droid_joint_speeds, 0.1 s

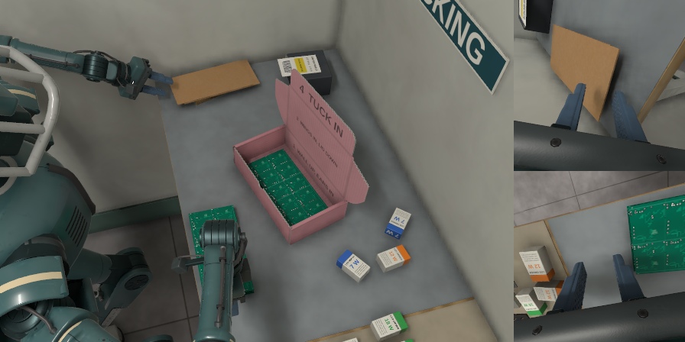R joints 103 57 -104 125 91 -92 76, 361 -243 834, -2 -15 -99, 15 98 -15, 35. L joints 88 106 -111 123 39 -23 137, 422 449 803, 80 -3 -59, -59 2 -80, 35. Torso joints 261. Base. Camera 257 -652 1821, 23 56 -80, 92 -39 -1

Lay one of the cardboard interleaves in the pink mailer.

[0.00, 0.00, 0.00, -0.02, 0.00, 0.00, -0.02, 0.68, 0.15, -0.38, -0.28, -0.36, -0.30, 0.10, 0.35, 0.68, -0.001, 0.000, 0.000, 0.00]
